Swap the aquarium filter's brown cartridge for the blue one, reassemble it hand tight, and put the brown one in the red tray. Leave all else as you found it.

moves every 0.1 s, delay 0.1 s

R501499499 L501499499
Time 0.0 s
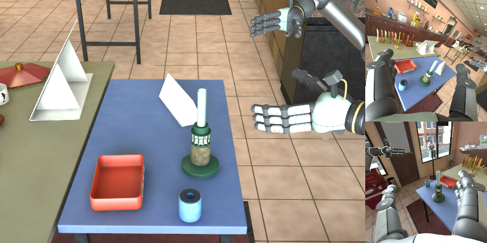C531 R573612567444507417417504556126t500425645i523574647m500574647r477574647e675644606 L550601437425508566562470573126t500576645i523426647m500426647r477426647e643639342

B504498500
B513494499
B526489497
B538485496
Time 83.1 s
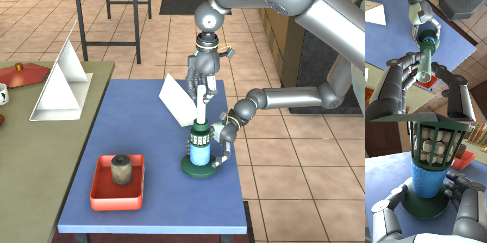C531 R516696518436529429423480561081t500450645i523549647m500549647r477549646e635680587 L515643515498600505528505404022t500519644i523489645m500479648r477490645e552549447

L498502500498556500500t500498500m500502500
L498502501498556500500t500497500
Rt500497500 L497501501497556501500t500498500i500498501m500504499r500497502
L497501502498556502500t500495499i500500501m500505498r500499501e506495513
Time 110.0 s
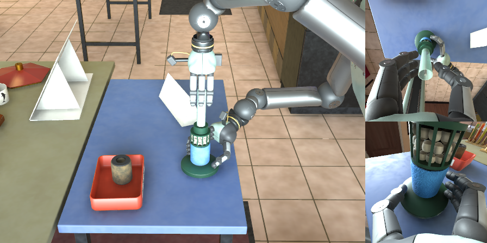C531 R516696518436529429423480560082t500449645i523549647m500549647r477548647e635680587 L514644515500600500492500600034t500526645i523476647m500475647r477476646e552549452

L500500499500453500500t500498500i500502500m500502500r500501500
Rt500499500 L500500500500464500500t500494500i500505500m500506500r500505500
L500500500500475500500t500491500i500505500m500509500r500508500
L501500499500488500500t500495500i500505500m500506500r500506500
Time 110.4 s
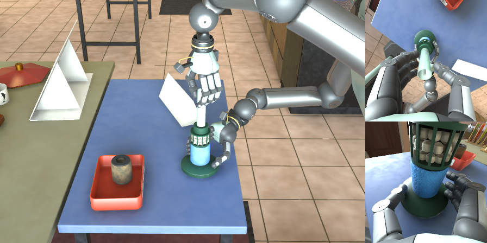C531 R516696518437529428423480560082t500450645i523549647m500549647r477548647e635680587 L514644515500600500434500575027t500522645i523479647m500478647r477479646e548555450

Rr500495500 Lt500495500i500505500m500500499r500505500
L500500500500500500500t500499500i500505500r500504500
L500500500500504500500t500494498i500502499m500505498r500501499
L500500501500521500500t500487495i500505498m500511497r500505498
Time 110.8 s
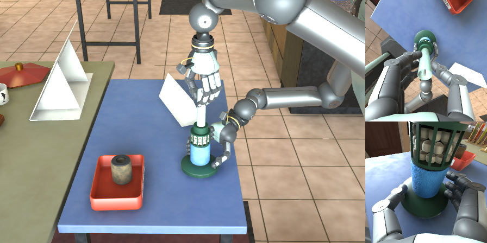C531 R516696518437529428423480560082t500450645i523549647m500549647r477549647e635680587 L514644515500600500432500573024t500519645i523484647m500478647r477484646e548555450

L500499501500539500500t500479491i500508496m500516496r500508497e507490506
L501499501500548500500t500479490i500509496m500517495r500509497
L501499500500546500500t500481491m500519495r500507498
L501499499500529500500t500483492i500504499m500520494
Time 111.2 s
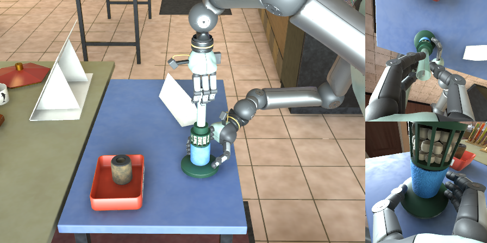C531 R516696518436529429423480561082t500449645i523549647m500549647r477548646e635680587 L514644516500600500490500599019t500514643i523492643m500477647r477492643e551550452

L501499499t500485494i500501501m500521494r500501500
Rt500500499 Lt500487494i500499501m500520494r500499500
Rr500496501 Lt500488495i500498501m500519494
L502499499500503500500t500491496i500497501m500514496r500497501
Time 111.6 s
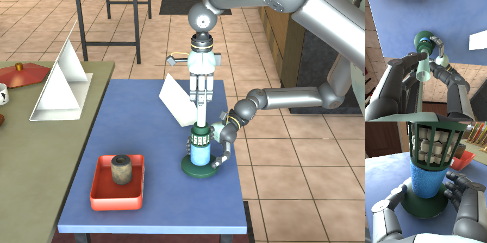C531 R516696518436529429423480561082t500449645i523549647m500549647r477548646e635680587 L513644516500600500498500600019t500514644i523493643m500478648r477493643e551550453

L502499499500510500500t500492497m500513497
Rt500501500r500496501 L502499498501516500500t500493497i500497501m500514496r500496501
L502500498501513500500m500516495r500496502
Rr500497501 L502500498500506500500t500494498i500498501r500495502
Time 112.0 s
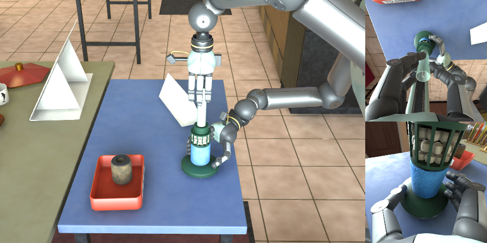C531 R516696518436529429423480561082t500449644i523549647m500549647r477548646e635680587 L514644516500600500514500599020t500514644i523490644m500477648r477494643e552549453

Lr500494502
Lr500493502
Rt500501501 Lt500495498m500512497r500495502
L501500497t500498499m500504499r500498501
L501499496t500500499m500499500r500499500
Lt500501500i500499500
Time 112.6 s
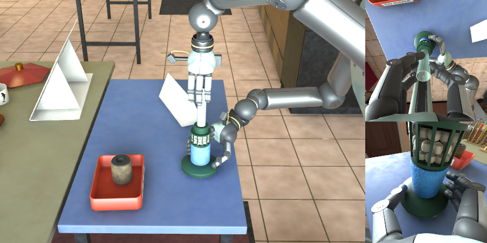C531 R516696518436529429423480561081t500450645i523549647m500549647r477549647e635680587 L514644516500600500515500599021t500515644i523489645m500477648r477494643e552549453

Lm500499500r500498500
Li500498500m500499500r500497501
Lt500502500i500496500m500497500r500494501
Lt500507499i500492500m500494499r500485502
L500498498t500513500i500488501m500493499r500479503
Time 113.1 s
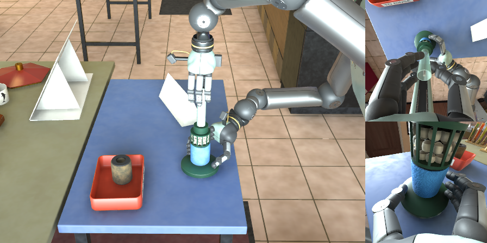C531 R516696518436529429423480561081t500450645i523549647m500549647r477549647e635680587 L514644516500600500516500599026t500519645i523486645m500474648r477493643e552549453

L500492499t500516500i500485502m500491499r500478503
L501484499t500514500i500485501m500490499r500483502
Rt500500499 L501472499t500512500i500486501m500489500r500486501
R502507500t500497499i500502500m500502500r500498500 L503464498500498500500t500508500i500490500
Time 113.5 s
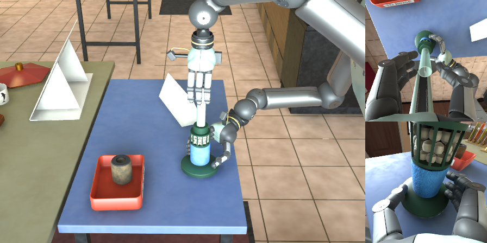C531 R516696518436529428423480560081t500450645i523549647m500549647r477549647e635680587 L514639515500600500515500599051t500533645i523470646m500464647r477469646e555545452

R502501500t500493500i500506500m500506500r500502501 L511469493500493500500m500497500
R503493502t500491500r500503500 L518477487500488500500i500497500
R510483509t500490500r500504500 L521485484500486500500m500502499
R517475517t500496500 L520492486500487500500m500502500
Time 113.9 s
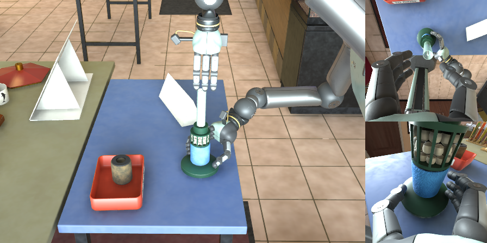C531 R516695518437531429423481560089t500446645i523553647m500553647r477551647e635680588 L518628513500600500505500600062t500539645i523463646m500460647r477463646e558540448

R524475525t500499500r500503500 L516496490500490500500m500502500
R527479530t500502500 L509498495500495499500
R526483529 L504499498500498499500
R521486524t500501500
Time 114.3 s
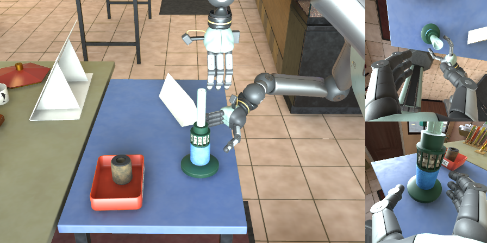C531 R526686529437531429423480560094t500443645i523554647m500554647r477554647e643676597 L524625508500600500491500600060t500539645i523463647m500462647r477463646e559539441

R515490516
R509494509
R505497503
R502499500
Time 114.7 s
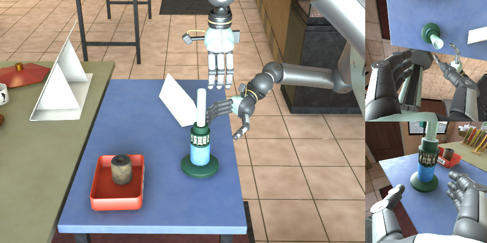C531 R532681537437531429423480560093t500444645i523554647m500554647r477554647e650672603 L524625508500600500490500600060t500539645i523463647m500462647r477463646e559539441

hold
hold
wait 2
L502499498
hold
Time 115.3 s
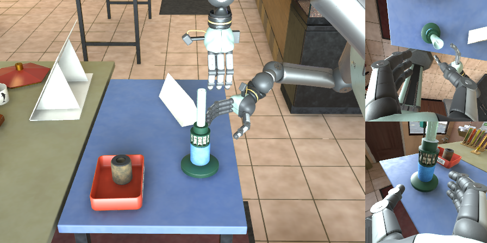C531 R533681537437531429422480560093t500444645i523554647m500554647r477554647e650672603 L524626508500600500490500600060t500539645i523463647m500462647r477463646e559539441

hold
hold
hold
hold
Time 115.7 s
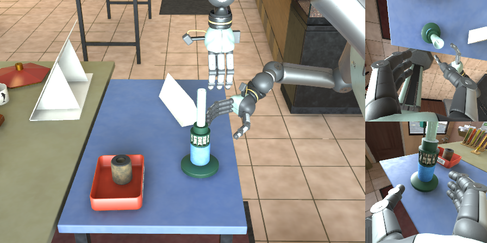C531 R533681537437531429422480560093t500444645i523554647m500554647r477554647e650672603 L524625508500600500490500600060t500539645i523463647m500462647r477463646e559539441

hold
hold
hold
hold
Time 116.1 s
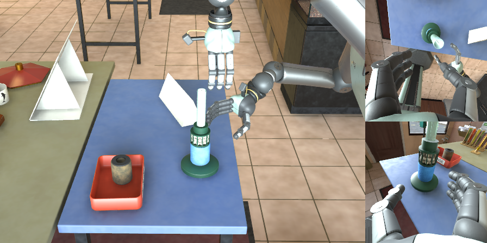C531 R533681537437531429422480560093t500444645i523554647m500554647r477554647e650672603 L524625508500600500490500600060t500539645i523463647m500462647r477463646e559539441

hold
hold
hold
hold
hold
R501499499
done
